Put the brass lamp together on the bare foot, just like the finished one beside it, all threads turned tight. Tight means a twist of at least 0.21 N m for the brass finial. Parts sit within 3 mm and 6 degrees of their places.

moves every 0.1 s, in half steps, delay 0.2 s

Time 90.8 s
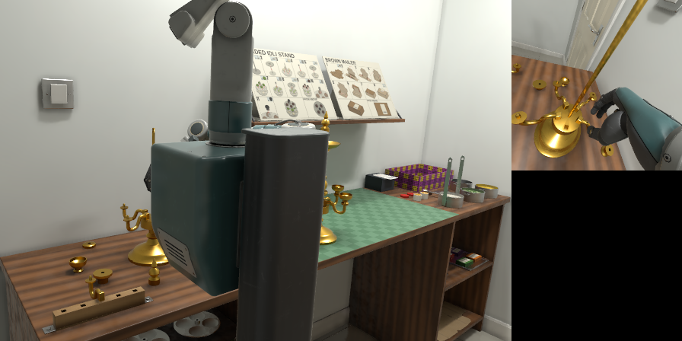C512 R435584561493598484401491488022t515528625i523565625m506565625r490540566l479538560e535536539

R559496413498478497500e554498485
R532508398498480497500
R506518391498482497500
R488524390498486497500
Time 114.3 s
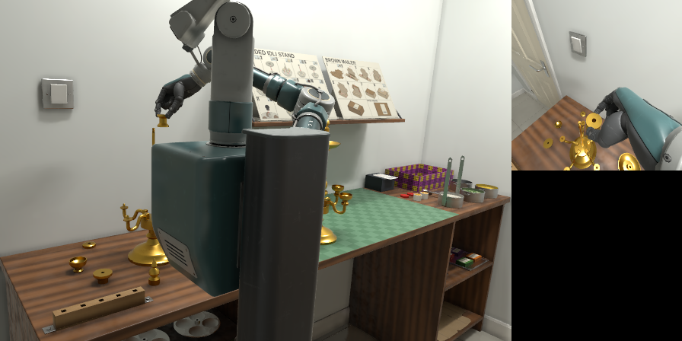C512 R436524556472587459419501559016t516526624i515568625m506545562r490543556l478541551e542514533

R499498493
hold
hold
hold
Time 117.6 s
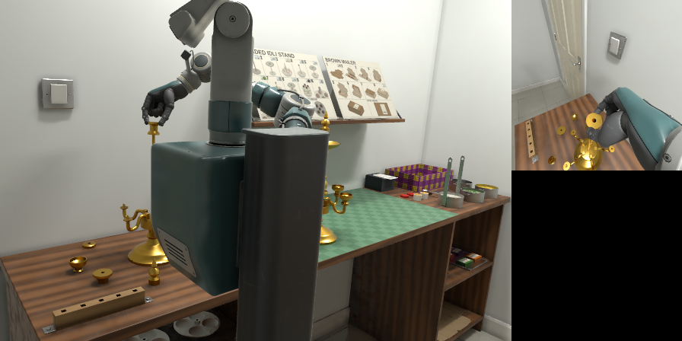C512 R431530550489587452402499521016t515526625i515568625m506545562r490543556l478541551e530518537

R499574498e517528505
R499590498e521540507
R499602498e521544507
R499602498t500520494
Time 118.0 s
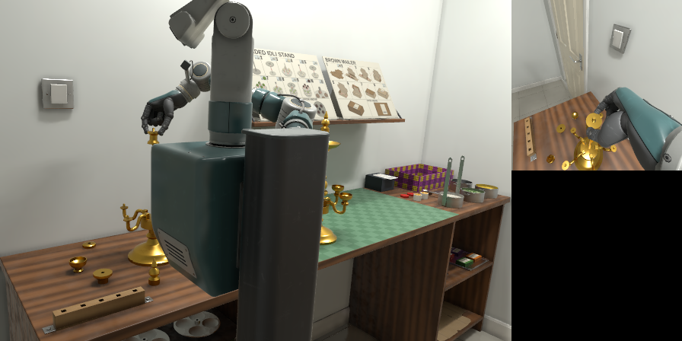C512 R431539550490587451402499519016t516525625i515568625m506545562r490543556l478541551e532522537

R499602498
R499602498
R499602498500502500500e510540503
R500600500e502534503
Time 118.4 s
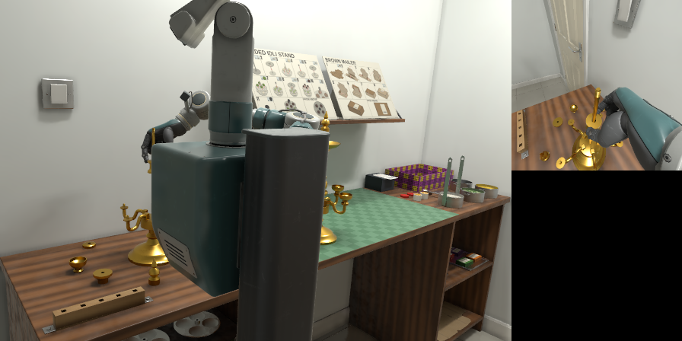C512 R431561549490587451402499519016t516525625i515568625m506545562r490543556l478541551e535531539

R499600498
R499596498
R500568500
R499534498
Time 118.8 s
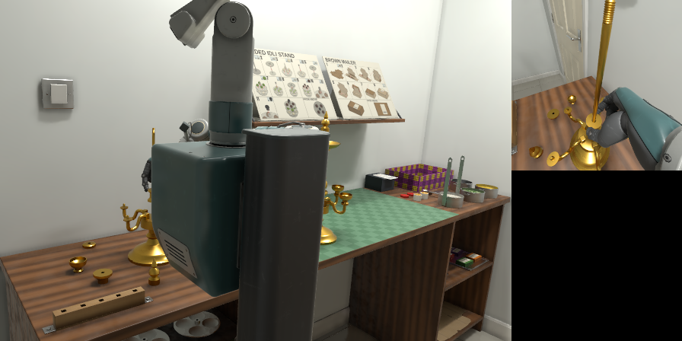C512 R431583549490586451402499520016t515525625i515568625m506545562r490543556l478541551e536539539

R499510498
hold
hold
Rt499510498i501490498
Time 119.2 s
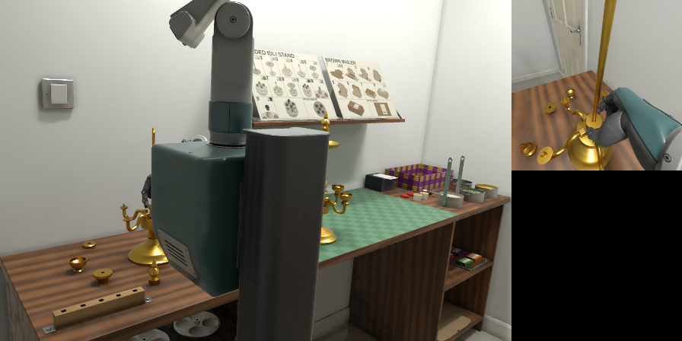C512 R431593549489587451402499520016t516525624i515568625m506545562r490543556l478541551e536544539

R500498500t499500500i499500500
R501494504t500499500i500501500
R503488513t500499500i500502500
R506474531t500499500i501502500
R513464543t500501500i500499500
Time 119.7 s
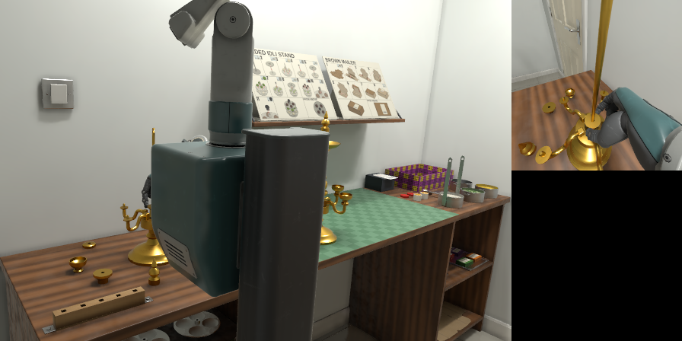C512 R431593550490587451402500520019t516523625i515570625m506545562r490543556l478541551e536544539

R524468534502502499500t500494500i500505500m500499505r500499502l500499503
R540476512502506499500t500489500i500511500m500499506r500498506
R566484484500512500500t499484499i500517500m500500506r500499504l501497504
R590492462500516500500t499485499i500515500m500500506r501497504l501499504e608486469
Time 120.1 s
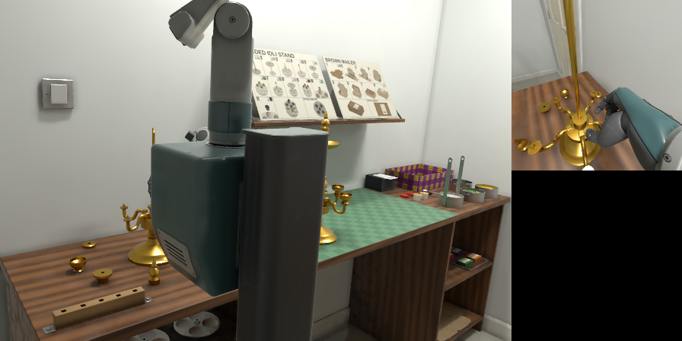C512 R435587558489587452402500521024t516520625i515573625m506544565r490542557l478541553e536543539

R596508445500520500500m500499505r500498504l501499504
R589524432500524500500t500495500m500499504l500501503
R574542426500524500500r500500502l500500502
R565556424500524500500r500501502
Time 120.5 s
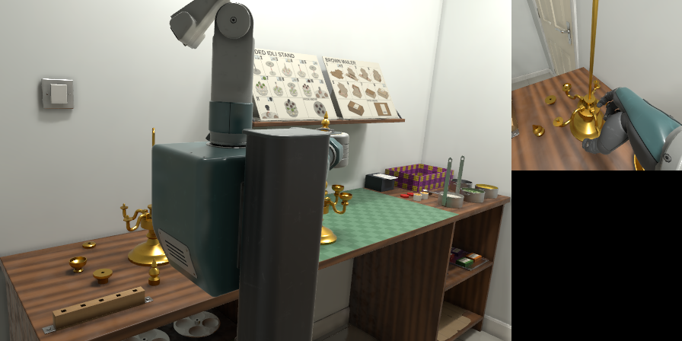C512 R453587550483587454406499534048t515504624i515590625m506544573r490539563l479539558e556541533

R558566424498520501500
R554572427498518501500
R554574430500516500500
R555574431500514500500
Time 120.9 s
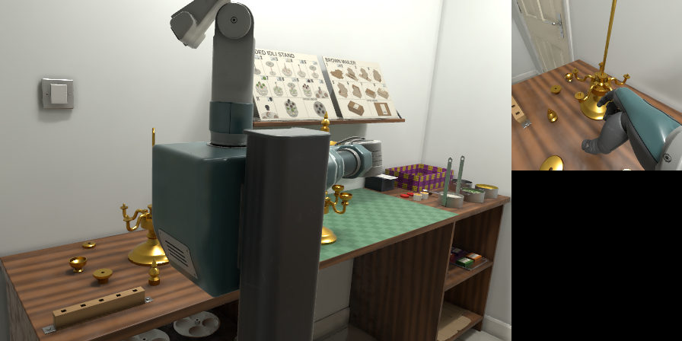C512 R466599535474587457413498549049t515503624i515590625m506543574r490540566l478539559e576544521

R555570434500510500500
R550566441500508500500
R534552456500506500500
R518536471500504500500
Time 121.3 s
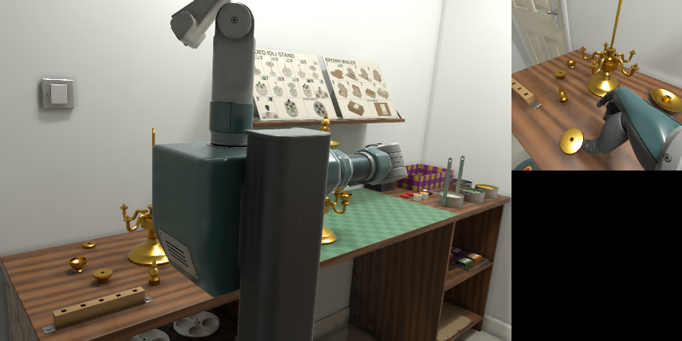C512 R478614521470586460418498557049t515503624i515590625m506543574r490540566l478539559e587545511

R505520483502502499500
R498512491
R496504495
hold
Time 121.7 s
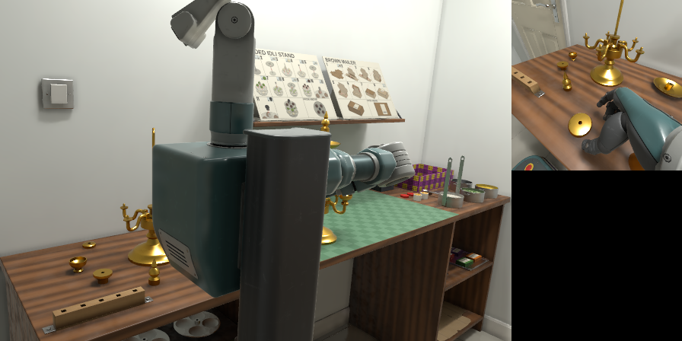C512 R482621516469587461419498559049t515503624i515590625m506543574r490540566l478539559e589545508

hold
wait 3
R496500495
hold
R498500497
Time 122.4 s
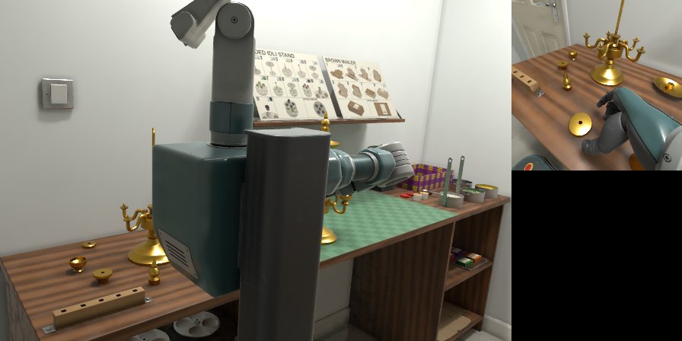C512 R481621516469587461419498559049t515503624i515590625m506543574r490540566l478539559e589545508

hold
R495502494
R487510477499502498500
R478520462t500504500i500497500
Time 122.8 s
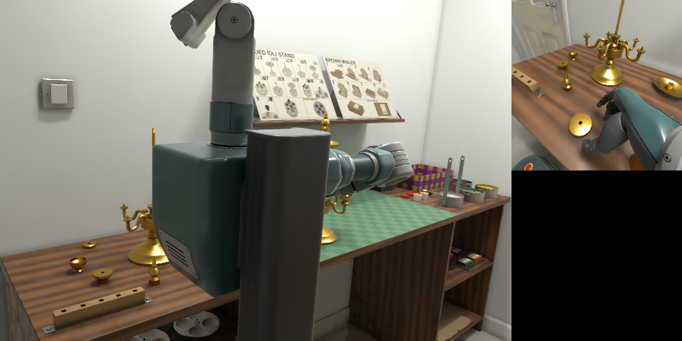C512 R481622516469587461419498559049t515503624i515590625m506543574r490540566l478539559e589545508

R477530464i500496500
R483538475t501512500i501488500m500500498r500500498l501500499
R492534486t500503500i500497500m500500501r500500501l501500500
R498522491t500499500i500501500m500500501r500500501
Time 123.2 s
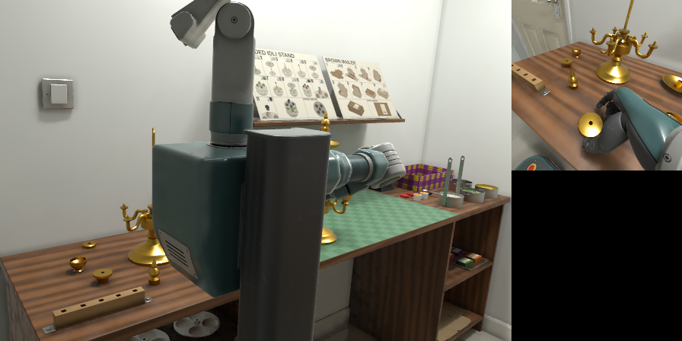C512 R477626511469587461420499560044t515506624i515587625m506543574r490540566l478539559e585547512

R499510496l500500501
Rt499497500
Rt499505500i500495500
Rt498505500
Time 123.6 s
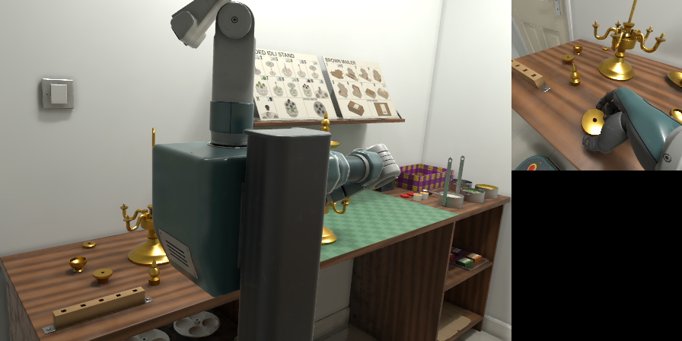C512 R477630509469587460420499560040t517509624i515585625m506543574r490540566l479539559e583548515

Ri500495500
Rt498505500i500495500
Ri499500500
Rt498501500
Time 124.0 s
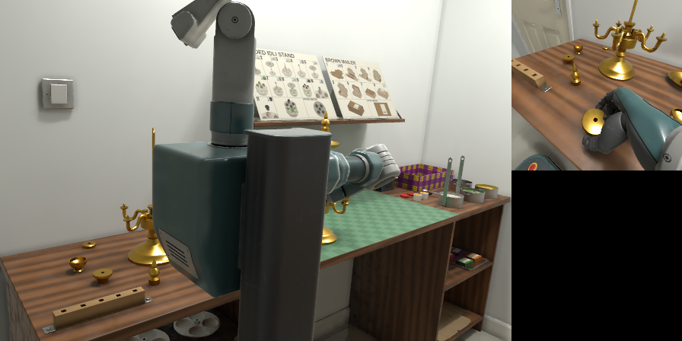C512 R477630509470587460420499560038t517509624i515582625m506543574r490540566l479539560e582548515

Rt499509500i501492499m500500499r500500499l500500499
Rt500518499i502483498m500500497r500500497l500500497
Rt500525497i502477496l501500497
Rm500500497r500500497
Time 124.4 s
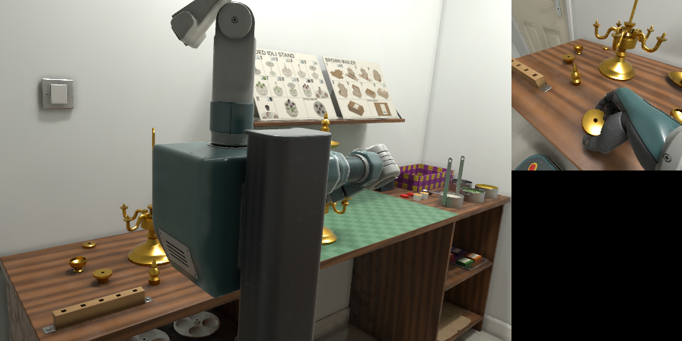C512 R477630509470587460420499560036t517510624i515579625m506543574r490540566l479539559e582548515

R501498502t499526496i502477496m500500497r500500497l501501497
R501484502m500500497r500500497
R500468503m500500497r500500497l500500498
R499454498m500500497r500501497l500500498
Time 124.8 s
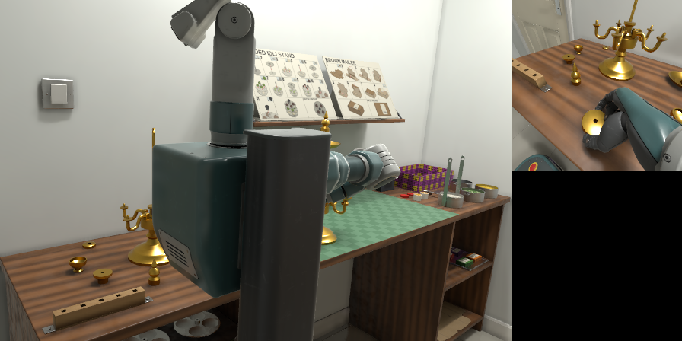C512 R477630509470587460420500560034t516512624i515578625m506544570r490540561l479540555e583548515

R499454496
R499464496t503524496i502476495m500500497r500501498l500501498
R499476496
R499488496m500501498r500501498
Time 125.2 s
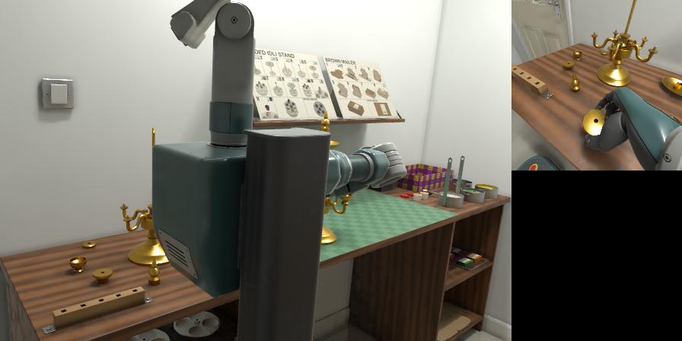C512 R477621510469587461420499560034t514512624i515578626m506544566r490541558l479540553e586546512

R498494497
R498496497t503525496m500501498r499501499l500501499
hold
hold
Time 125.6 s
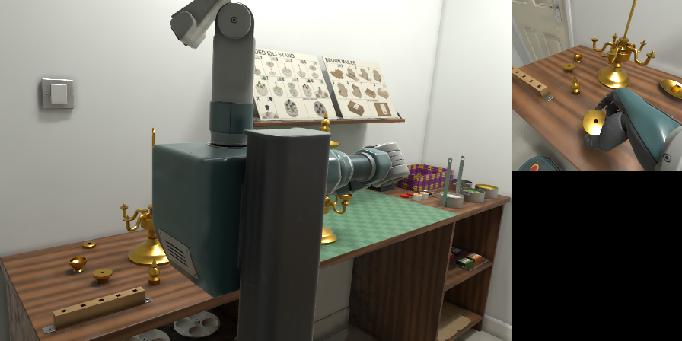C512 R477619510469587461420499560034t515512624i514578625m506545564r490542556l478541552e587546510

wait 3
R499500496
hold
R499500496
hold
hold
R492476506
R484452518500502500500
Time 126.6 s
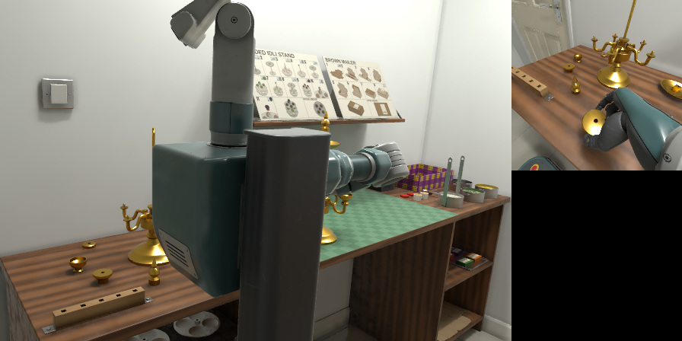C512 R477619510469587461420499560034t516512625i514578625m506545562r490542556l478542551e587546510

R473428534500506500500
R466414544500510500500
R463406550501514502500
R463404550500516500500
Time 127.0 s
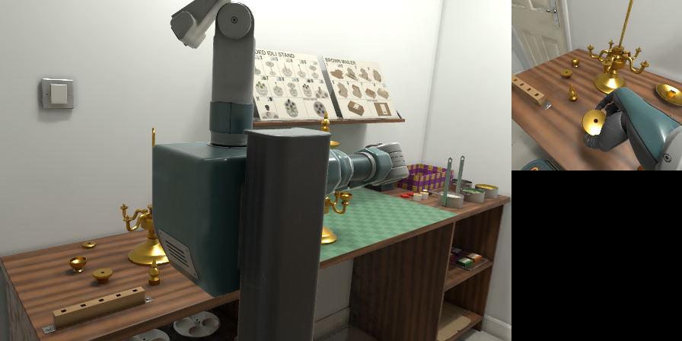C512 R474611514468587461421499562034t516512625i514578625m506545562r490542556l478542551e587545511

R464402548500518500500
R464400548500518500500
R466400544501520502500
R466398542501520502500
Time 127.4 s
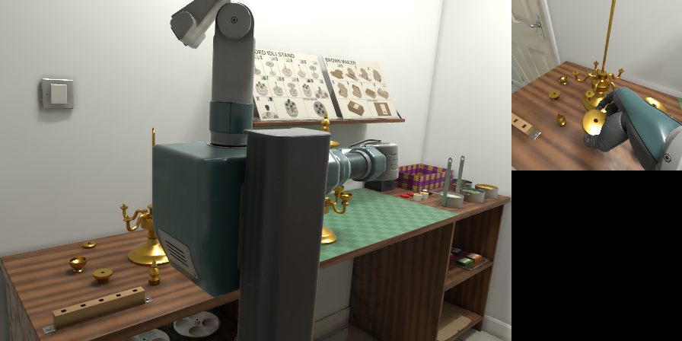C512 R466591525464587465429499570034t516512625i514578625m506545562r490542556l478542551e583544515

R468398540500520500500
R467398539500520500500e456472532
R466396537500518500500e452466533
R466396537500518500500e451464531
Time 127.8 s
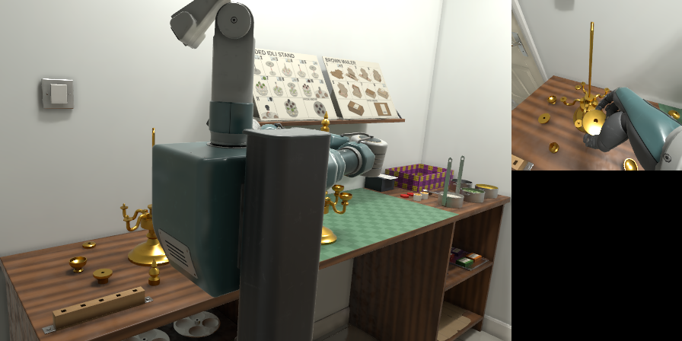C512 R459570536459586471439498580034t516512625i514578625m506545562r490542556l478542551e576541522

R463398537501516502500e447464529
R458400538503514500500e441462528
R454406536502512499500e434458526
R452414533500512500500e438458521
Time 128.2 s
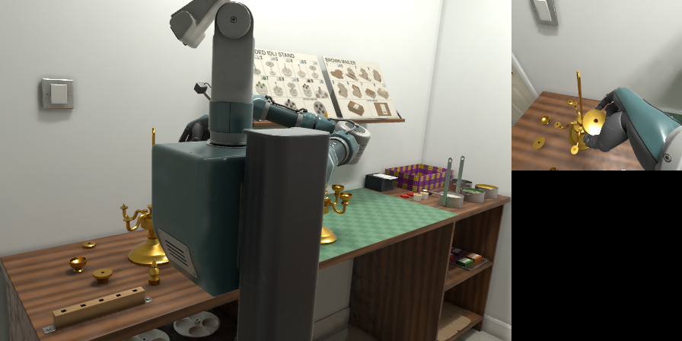C512 R452549545455586476450498587034t516512625i514578625m506545562r490542556l478542551e565534528

R458438521500510500500
R468462508501508502500
R482482499
R492490496501504502500
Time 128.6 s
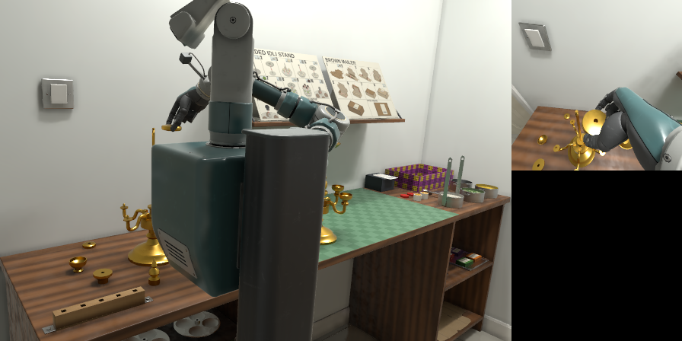C512 R442532552454587480458499591034t516512625i514578625m506545562r490542556l478542551e551525533

hold
hold
hold
R487500490502500499500
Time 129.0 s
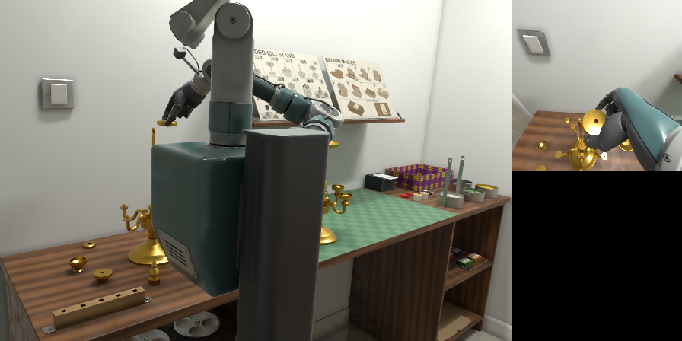C512 R439530553453586482461498592034t516512625i514578625m506545562r490542556l478542551e548523534

R475500484500500497500
R465500482502498496500
R465500482502500496500
R475500484
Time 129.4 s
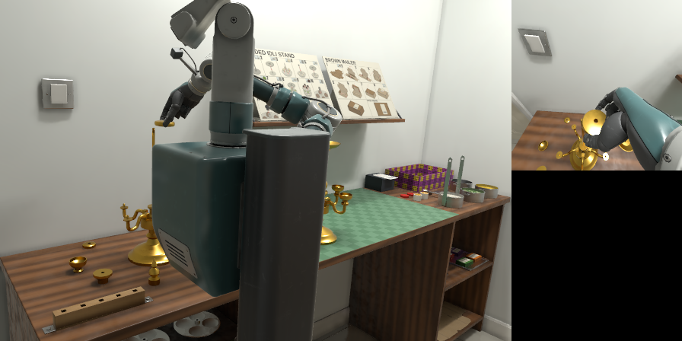C512 R437530551453587482460498592034t516512625i514578625m506545562r490542556l478542551e546522534

R483498488502500499500
R491496492t501524496r500501500
R495498494
R496500495
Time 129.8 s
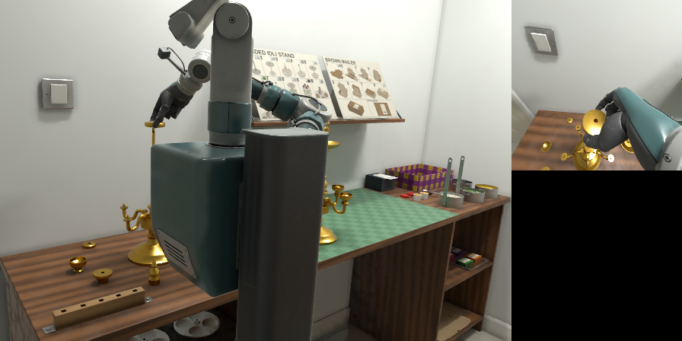C512 R431531549455588483460498592034t516512625i514578625m506545562r490542556l478542551e540521535

R499504498
R499504498
R500504500
R500504497
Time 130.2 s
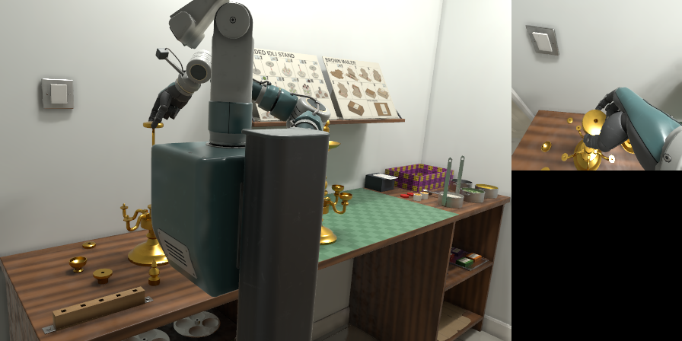C512 R430531549456588483460498592034t516512625i514578625m506545562r490543556l478542551e539521536

R501506494
hold
hold
hold
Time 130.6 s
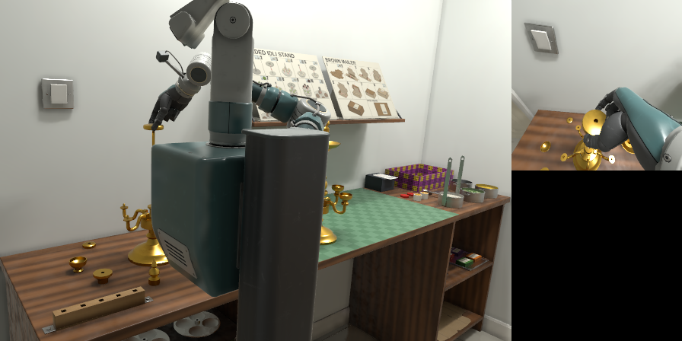C512 R430533549456588483460498592034t516512625i514578625m506545562r490543556l478542551e540522536

hold
hold
R502496496
hold
R500494497
R500496497
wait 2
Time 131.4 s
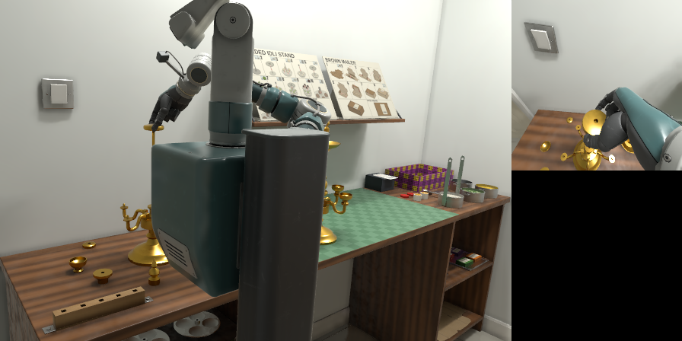C512 R431533549455588483460498592034t516512625i514578625m506545562r490543556l478542551e540522536

R500502497500494500500
R500508497500488500500
R500510500500482500500
R498506501500478500500
R496502498500476500500e506508501
